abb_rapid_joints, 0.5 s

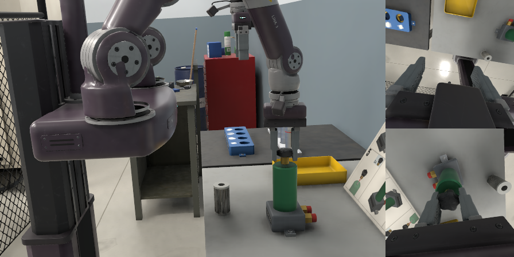R joints -29 34 23 96 0 26 -53, 404 4 180, 0 0 -100, -99 14 0, 36. L joints 27 -2 19 108 0 56 -27, 342 334 395, 0 0 -100, 0 -100 0, 94. Torso joints 870. Base. Camera 216 -948 496, -3 97 -24, 100 1 -6
T_ROB_R: MoveAbsJ [-29.0,34.2,23.0,96.5,0.3,26.4,-53.0], vmax, fine, tool0;
T_ROB_R: g_MoveTo 36.5;
T_ROB_L: MoveAbsJ [27.1,-2.3,19.0,107.6,0.0,55.7,-27.1], vmax, fine, tool0;
T_ROB_L: g_MoveTo 94.0;
Set_torso [870.0];
Set_base [0.0,0.0,0.0];

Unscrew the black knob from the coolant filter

T_ROB_R: MoveAbsJ [-28.9,36.1,19.4,99.3,-0.1,24.8,-121.3], vmax, fine, tool0;
T_ROB_R: g_MoveTo 25.5;
T_ROB_L: MoveAbsJ [27.0,-3.7,21.8,106.1,0.0,55.9,-27.0], vmax, fine, tool0;
Set_torso [871.6];
Set_base [-0.1,0.0,0.0];
